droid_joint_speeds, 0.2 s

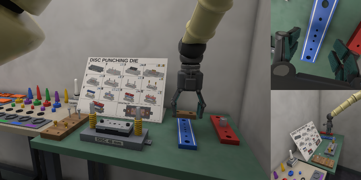R joints 161 44 -11 109 -49 -50 14, 607 -567 887, 0 0 -100, -12 -99 0, 75. Torso joints 522. Base. Camera 21 -428 1114, 97 8 -24, 8 -100 0

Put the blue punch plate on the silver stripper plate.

[-0.13, 0.03, 0.00, 0.01, -0.06, 0.14, 0.03, 0.33, 0.000, 0.000, 0.000, 0.00]
